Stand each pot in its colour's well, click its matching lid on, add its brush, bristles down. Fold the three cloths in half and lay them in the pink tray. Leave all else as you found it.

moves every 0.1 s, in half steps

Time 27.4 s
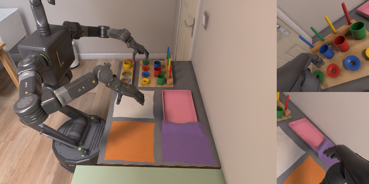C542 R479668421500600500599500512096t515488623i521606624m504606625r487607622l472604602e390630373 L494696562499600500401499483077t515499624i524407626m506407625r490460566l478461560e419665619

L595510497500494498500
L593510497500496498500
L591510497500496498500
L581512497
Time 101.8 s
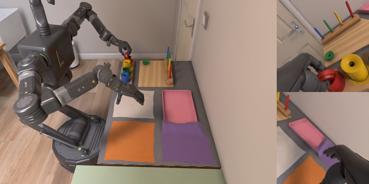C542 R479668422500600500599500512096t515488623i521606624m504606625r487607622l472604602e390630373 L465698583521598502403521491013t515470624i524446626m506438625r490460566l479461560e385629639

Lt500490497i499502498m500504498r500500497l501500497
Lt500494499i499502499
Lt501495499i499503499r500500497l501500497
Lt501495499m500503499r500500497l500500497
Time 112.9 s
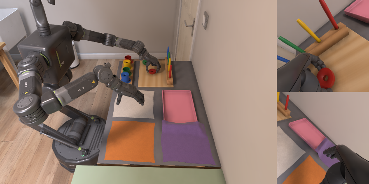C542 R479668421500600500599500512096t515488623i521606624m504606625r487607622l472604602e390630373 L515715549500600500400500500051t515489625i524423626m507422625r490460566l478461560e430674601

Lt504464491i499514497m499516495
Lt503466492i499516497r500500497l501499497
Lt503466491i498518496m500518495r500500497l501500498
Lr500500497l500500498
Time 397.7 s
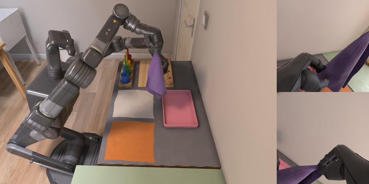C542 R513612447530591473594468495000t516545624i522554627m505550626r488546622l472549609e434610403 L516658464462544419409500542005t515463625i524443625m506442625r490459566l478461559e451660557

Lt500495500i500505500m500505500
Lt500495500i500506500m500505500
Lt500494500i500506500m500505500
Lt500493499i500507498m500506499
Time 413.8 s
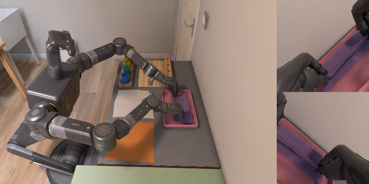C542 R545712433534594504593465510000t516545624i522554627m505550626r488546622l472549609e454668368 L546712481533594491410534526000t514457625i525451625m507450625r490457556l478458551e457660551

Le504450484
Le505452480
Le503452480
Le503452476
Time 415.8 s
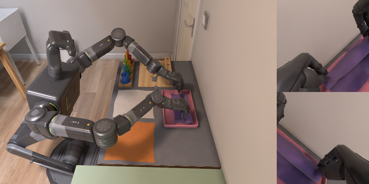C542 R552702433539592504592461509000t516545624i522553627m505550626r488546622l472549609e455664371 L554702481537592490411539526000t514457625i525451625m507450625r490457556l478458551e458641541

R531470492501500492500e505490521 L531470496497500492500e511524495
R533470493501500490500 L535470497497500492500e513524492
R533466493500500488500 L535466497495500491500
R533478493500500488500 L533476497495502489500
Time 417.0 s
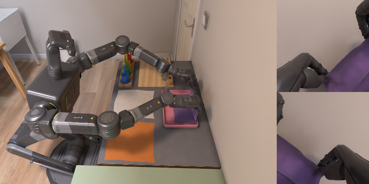C542 R571694431554584506583446508000t516545624i522553627m505550626r488546622l472549609e457665382 L572695479552584485419554524000t514457625i525451625m507450625r490457556l478458551e464651536

hold
hold
R491496495500500502500 L490494501500500502500
R484494496499500506500 L482490499501500506500
R474488496499500510500 L470486500503500508500
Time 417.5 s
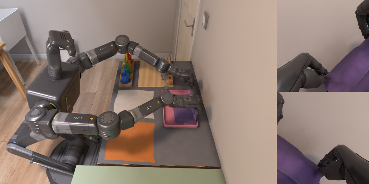C542 R569694431553585506584447509000t516545624i522553627m505550626r488546622l472549609e457665381 L571694479551585486418553524000t514457625i525451625m507450625r490457556l478458551e463649536

R466486499498500512500 L462488501502500512500
R462492499498500512500 L459494502502500512500e490480511
R462502499498500512500 L459500502502500512500e490490515
R462510499498502512500 L460508500503500510500e490496517
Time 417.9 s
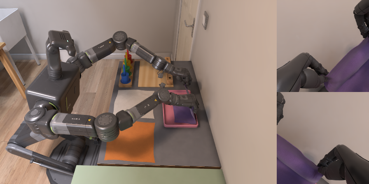C542 R563693432546588505588453509000t516545624i522553627m505550626r488546622l472549609e456662376 L564693480545589488415546525000t514457625i525451625m507450625r490457556l478458551e460645540

R460512498499502510500 L460510500503500508500e490490513
R462518501499500508500e497496481 L461518503503500508500e492496513
R466522499499500508500 L464520501501500508500
R468526500499500508500 L465526501501500508500
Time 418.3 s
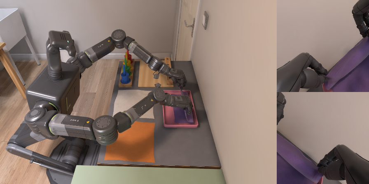C542 R554697432540592505591460509000t516545624i522553627m505550626r488546622l472549609e455661372 L555698480539592490412540525000t514457625i525451625m507450625r490457556l478458551e458644543

R468528500499500506500 L467528502501502506500
R470530500497500506500 L469530502501502506500
R474530500499500506500 L473530502501500506500
R478534499 L477532503
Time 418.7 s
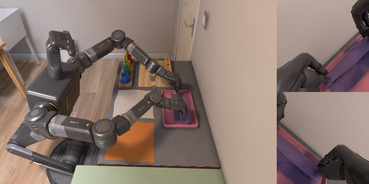C542 R548704433536593504593464510000t516545624i522554627m505550626r488546622l472549609e455663369 L549704481535593490410536526000t514457625i525451625m507450625r490457556l478458551e457646546

R480536499499500504500 L480534501
R484536500 L484534502500500502500
R488528498 L488526500
R492518497 L490514499500500502500e503502496
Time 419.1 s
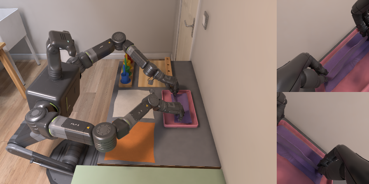C542 R545711433535594504593465510000t516545624i522554627m505550626r488546622l472549609e454667368 L546711481534594491410535526000t514457625i525451625m507450625r490457556l478458551e457651548

L494504499
hold
hold
hold
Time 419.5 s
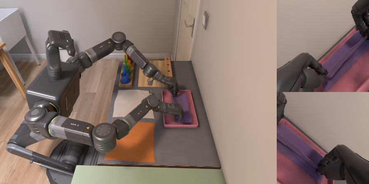C542 R545712433535594504593465510000t516545624i522554627m505550626r488546622l472549609e454668368 L546712481533594491410534526000t514457625i525451625m507450625r490457556l478458551e457650548

R494508497 L496508499
R490516497 L492516499
R492516497 L492516499
R496508497 L496506499
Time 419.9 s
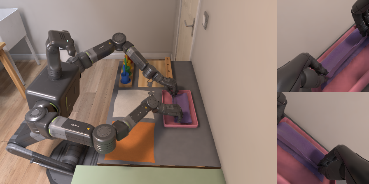C542 R544715434535594504593465510000t516545624i522554627m505550626r488546622l472549609e454669367 L545715481533594491410534526000t514457625i525451625m507450625r490457556l478458551e457652548

R499504496 L498504500
R497504495 L498504500
R494504497 L494502499
R490504497e502496500 L490500499
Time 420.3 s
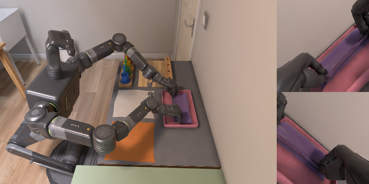C542 R544715433535594504593465510000t516546624i522554627m505550626r488546622l472549609e454670367 L545716481533594491410535526000t514457625i525451625m507450625r490457556l478458551e457653548

R488502496 L488500500
R486502498 L488500500
R488502498 L488500500
R488502498 L488500500
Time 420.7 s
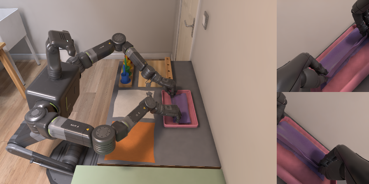C542 R542715433535594504593465510000t516546624i522554627m505550626r488546622l472549609e453669366 L543716481533594491410535526000t514457625i525451625m507450625r490457556l478458551e456653550

hold
hold
hold
hold
R490502497 L492500499
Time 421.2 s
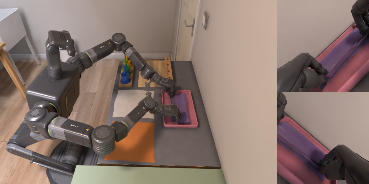C542 R541715434535594504593465510000t516546624i522554627m505550626r488546622l472549609e453669365 L542716481533594491410535526000t514457625i525451625m507450625r490457556l478458551e456653550

R484502498 L486500500
R482502498 L484500500
R482502498 L484500500
R484502498 L484500500
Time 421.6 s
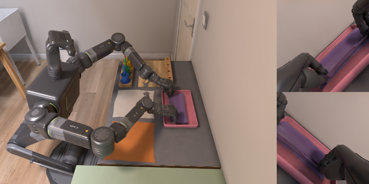C542 R537715434535594504593465510000t516546624i522554627m505550626r488546622l472549609e453669364 L539716481533594491410535526000t514457625i525451625m507450625r490457556l478458551e455654552

R484500500 L486498500
R490492499 L492490501
R496482497 L498480500
R506474497 L506472499e501478492
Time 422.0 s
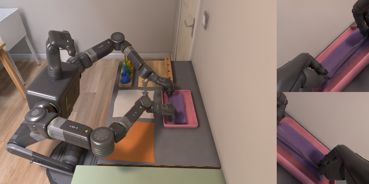C542 R536714434535594504593465510000t516546624i522554627m505550626r488546622l472549609e452668363 L538714482533594491410534526000t514457625i525451625m507450625r490457556l478458551e454653553

R513470496 L512468498
R519464495 L519462497
R525460495 L525460497
R531458496 L531456496
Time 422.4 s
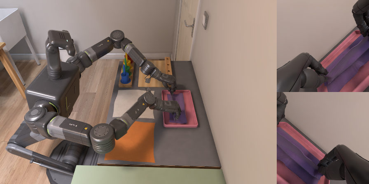C542 R541706433534594504593465510000t516546624i522554627m505550626r488546622l472549609e453665365 L543707481533594491410534526000t514457625i525451625m507450625r490457556l478458551e454648550

R533460495500500498500e507478521 L533458497500500498500
R535462495501500494500 L535462497499500494500
R537466495499500492500 L537466497497500494500
R539468495501502492500 L541468498497500494500e514492476
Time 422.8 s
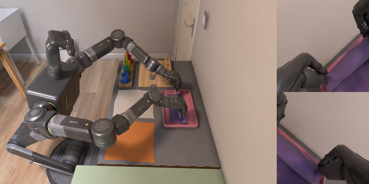C542 R548700433537593504592463510000t516546624i522554627m505550626r488546622l472549609e454662369 L550700481535593490411537526000t514457625i525451625m507450625r490457556l478458551e456645546

R539470495501502492500 L541468498499500492500e514490474
R541474494501500492500 L541472496499502492500e516496472
R543478494499500492500 L543478496497502492500e516500472
R543480494501500492500 L543480496497500492500e518506470
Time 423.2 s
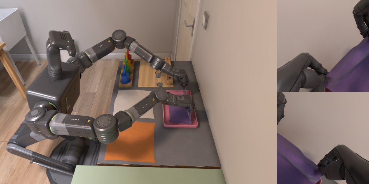C542 R558695432542591504590458509000t516545624i522554627m505550626r488546622l472549609e456661374 L559695480540591488413542526000t514457625i525451625m507450625r490457556l478458551e459644541

R541486496501500492500 L541486498499500494500
R531490494 L531488496499500496500
R517494494501500496500 L518494499499500496500
L508494499
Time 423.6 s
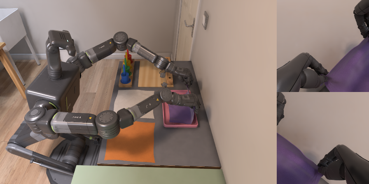C542 R565694432545589505589455509000t516545624i522554627m505550626r488546622l472549609e457662380 L567694480543589488414545525000t514457625i525451625m507450625r490457556l478458551e462645537

hold
R499496496
hold
hold
hold
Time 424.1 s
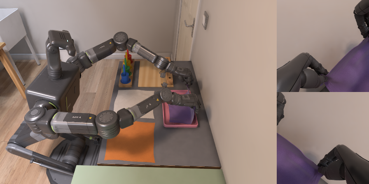C542 R565694432545589505589455509000t516545624i522554627m505550626r488546622l472549609e457662380 L567694480543589488414545525000t514457625i525451625m507450625r490457556l478458551e462645537

R500502498 L498502500
R500506498 L498506500
R488506498500500502500 L486506500500500502500
R474502498499500504500 L472500500501500504500
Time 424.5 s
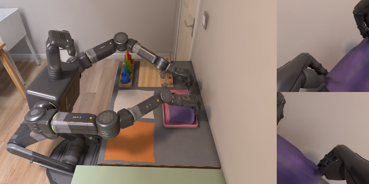C542 R566695432545589505589455509000t516545624i522554627m505550626r488546622l472549609e457662380 L567695480543589488414545525000t514457625i525451625m507450625r490457556l478458551e462646537

R462498499499500504500 L460496500501500504500
R456496498499500504500 L456496500501500504500
R456500498499500506500e496490473 L457500502501500504500
R460504500499500506500 L459504502501500506500e487494518
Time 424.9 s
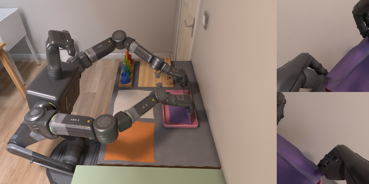C542 R557695432542591505590458510000t516545624i522554627m505550626r488546622l472549609e455661373 L558695480540591489413542525000t514457625i525451625m507450625r490457556l478458551e459645543

R462512501499502506500 L461512503e490494515
R462518499 L462516501501500504500e492500513
R462520499499500504500 L462520501501500504500
R464520499499500504500 L464518501501500504500
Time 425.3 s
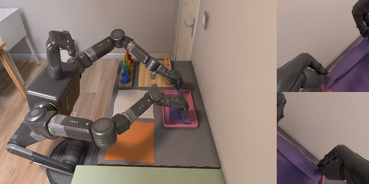C542 R550698433539592504591460509000t516545624i522554627m505550626r488546622l472549609e454661369 L551699481538592490411539525000t514457625i525451625m507450625r490457556l478458551e456645547

R465526501499500506500 L467524503501500506500
R470530500499500506500 L469528502
R472530500499500506500 L471530502499502504500
R472532500 L471530502501500504500
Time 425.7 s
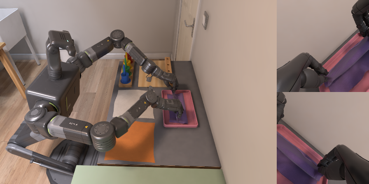C542 R543704433536593504593464509000t516546624i522554627m505550626r488546622l472549609e453664366 L545704481535593490410536526000t514457625i525451625m507450625r490457556l478458551e455648550

R476532499500500502500 L476532501501500504500
R480532497e499514494 L480532499
R486524498 L488524500e502508500
R492514497 L492512501e502504498
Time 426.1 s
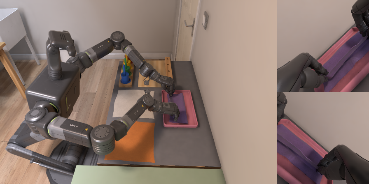C542 R539712434535594504593465510000t516546624i522554627m505550626r488546622l472549609e453667364 L540712482533594491410534526000t514457625i525451625m507450625r490457556l478458551e454651551

hold
R496500497
hold
hold
R494502497 L496502499
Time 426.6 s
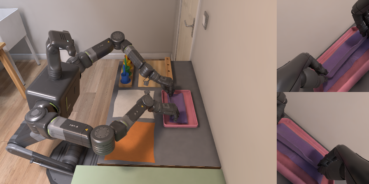C542 R539713434534594504593465509000t516546624i522554627m505550626r488546622l472549609e453667364 L540713482533594491410534526000t514457625i525451625m507450625r490457556l478458551e454651551

R492504497 L492504499
R492506497 L490506499
R492506497t503530484i497480491r500501500 L492506501m498515491
R494504497t502520490i498486494m500495496r499505500l499504500 Lt503477489i496509496m499508494r500501502l500501501
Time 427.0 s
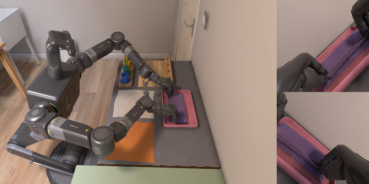C542 R537714434535594504593465510000t516546624i522554627m505550626r488546622l472549609e453668364 L539714482533594491410534526000t514457625i525451625m507450625r490457556l478458551e454652552

R496500497t500500498i499500498m499506499r500509500l499509500 Lt502498497i499494501m500495499r500502505l501502506
Rt499485500i499510500m500509498r500519502l500516501 Lt501512499i499487500m500487500r500504507l501502505
Rt499482501i498510499m500512500r500514501l501511500 Lt500516500i499486500m499487500r500502507l500501503
Rt499483501i498509499m500512500r500507499l500508500 Lt498516501i498488499m500488501l500500502
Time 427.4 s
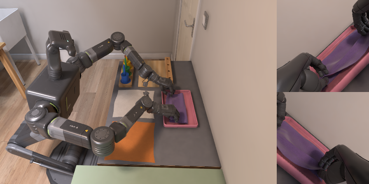C542 R537715433534594503593465509004t516539624i522559626m504557625r488561623l471562610e453668363 L538715482533594491410534526005t516461623i524442626m506441625r490460562l479461556e454652552

Rt500494500i499503499m500506500r500502498l501504499 Lt499506501i499495500m500496501r500499503
Rt500499500m500502500 Li499500499r500500502l500500502
Rt500497500i501502500m500502500r500504500l501504500 L496496497t500502500i500499500m500499500l500500502
R496492499l500503500 L494492497t500502500
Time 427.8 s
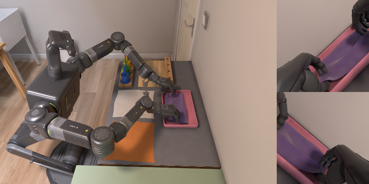C542 R537715433534594504593465509022t515529624i521565625m504566625r487566621l473568609e453668363 L538715482533594491410534526022t515472625i523434625m506434626r490460566l478461558e454652552

R494488499t500496500i500503500m500503500r500503500l500503500 L494488497m500498500
R490482499t500495500i500504500m500504500r500504500l500504500 L492482499t500504500i500496500m500496500l501500501
R488476500 L490476499t500502500i500498500m500498500
R490468499499500504500t500496500i500504500m500504500r500504500l500504500 L488468498502500502500t500504500i500496500m500496500
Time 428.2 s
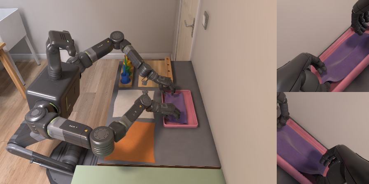C542 R536712434534594504593465510030t515524624i521569625m504569625r487570622l473572609e452667363 L537712482533594491410534526029t515475624i523431625m506431625r490460566l479461559e453651553

R490462499499500508500i500503500m500503500r500503500l500503500 L488460498501500506500t500502500i500498500m500498500
R492450499498500512500t500497500i500504500m500504500r500504500l500504500 L490452499503500510500t500505500i500496500m500495500e495452489
R492442499500500514500t500497500e501474508 L492444497504500513500t500502500i500498500m500498500e496448483
R494440499500500514500i500502500m500502500r500502500l500502500e500458512 L494438497504500515500t501504500i500497500m500497500e496462485
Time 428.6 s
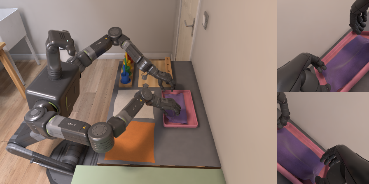C542 R534702434527596503596473510039t515520624i521574625m504574625r487575622l473577609e452660363 L535702482527596492408528526038t514479624i523427626m506426625r490460566l479461560e451642552

R494450499498500514500 L496448497504500515500i500498500e499482492
R498462500 L498464500e501494496
L496486499502500502500t500501500
hold
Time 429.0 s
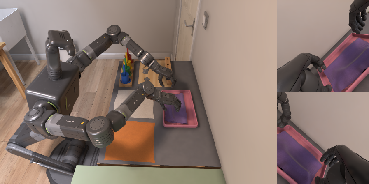C542 R533695434521598502597479510041t515519624i521575625m504575625r487575622l472577609e452655365 L534695482520598494406521527042t515482624i523425626m506425625r490460566l479461560e451640551

hold
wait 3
L498498500
hold
hold
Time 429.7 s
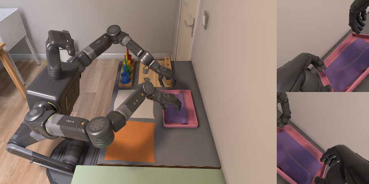C542 R533695434521598502597479510041t515519624i521575625m504575625r487575622l472577609e452655365 L535695482520598494406521527042t515482624i523425626m506425625r490460566l479461560e451640551

hold
Lt500501500i500498500m500499500
Lt500507501i500491502m500495501r500501505l500501501
Lt500518501i499482501m499485501r499498526l501503513
Lt500523500i498475499m498476501r496472550l499491537
Lt500522498i498482498m498475499r497445548l493459546
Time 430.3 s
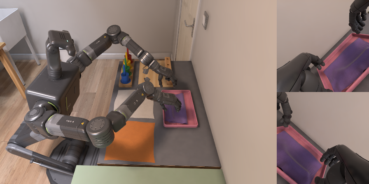C542 R533695434521598502597479510041t515519624i521575625m504575625r487575622l472577609e452655365 L535695482520598494406521527076t515499626i523406627m506410627r489457596l480464577e451640551

Lt500514497i498488497r498438526l491438528
Lr501466506l495449506
Lr501484498l499474494
Lr500493498
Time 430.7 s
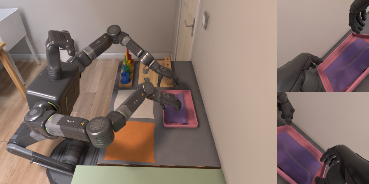C542 R533695434521598502597479510041t515519624i521575625m504575625r487575622l472577609e452655365 L535695482520598494406521527096t515512623i521396625m504394625r488399623l472401605e451640551

Ll500496498
hold
hold
Ll500498499
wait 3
R486498502502500502500 L486496502502500502500t500498501i501500500m500502500r500502500l500502501
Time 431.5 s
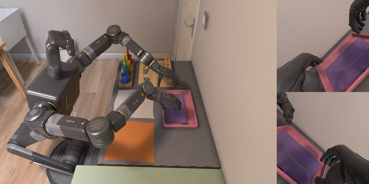C542 R533695434521598502597479510041t515519624i521575625m504575625r487575622l472577609e452655365 L535695482520598494406521527096t515513623i521396625m504394625r487394621l472395602e451640551

R473498504501500504500 L473498504t500495502i500503501m500503500r500503500
R459496506501500506500 L458498508503496505500t500493502i500501500m499500500r500504500l500503502
R446498511501500508500 L448498511503496506500t500488503i500503501m500501501r500505500l500503502
R442498512501502508500 L443498514505496509500t500496500i500502500m500505500r500505500l500502501
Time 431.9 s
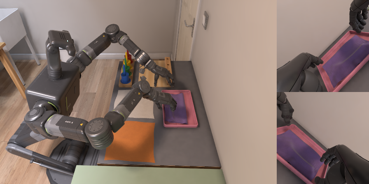C542 R526695435517599503598483510041t515519624i521575625m504575625r487576622l472577609e451654363 L527695484517598496405517526092t515505625i521400626m504395626r487398621l472398604e447639555

R440498512501502508500 L443498514505496509500t500498499m500507499r500506500l500503502e480490515
R442498512501502508500e497488495 L444498512505496509500i500501499m500509499r500505500l500504502
R442500512501500510500t500501500e497488495 L444500512505496509500t500498499i500505499m500505500r500506500l500504502
R442500512503500510500t500500501e497492495 L444498512505496509500t500495500i500503500m500506501r500505500
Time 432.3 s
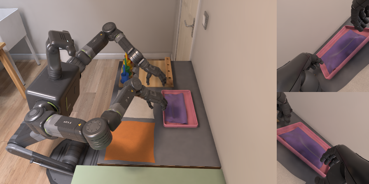C542 R513696438511599503599489508041t515519624i521575625m504575625r487576622l472577609e450652361 L515695487511599500403511523083t515502624i521404626m504405625r487405621l472403606e442638559

R442500512503502508500 L441500514505496509500t500494500i500504500m500505500r500506500l501504502
R442498512501502508500 L442498512505496509500t500494500i500505500m500505500r500505500l500504502
R440500512501500510500t500501499r500499500l500499500 L444500512503496508500t500494500i500507500m500505500r500505500l500504501
R442502510501500508500t500501499m500499500 L446500513503496506500t500495500i500504500m500505500r500505500l500504501
